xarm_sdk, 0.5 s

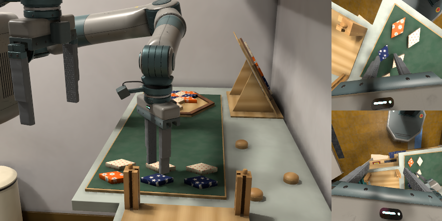R 475 -219 263, 0 0 -100, 0 100 0, 128. L 591 20 54, -1 1 -100, -79 61 1, 52. Base. Camera 940 -812 500, -35 88 -32, 93 37 0
right.set_servo_cartesian([474.8, -218.8, 262.7, 179.9, -0.2, 180.0])
right.set_gripper_position(850)
left.set_servo_cartesian([591.4, 19.8, 53.9, 179.5, 0.0, -127.8])
left.set_gripper_position(344)
base.move(0.0, 0.0, 0.0)

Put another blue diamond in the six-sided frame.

right.set_servo_cartesian([474.7, -218.6, 262.9, 179.9, -0.2, 180.0])
left.set_servo_cartesian([595.3, 6.5, 53.0, 179.9, 0.1, -128.8])
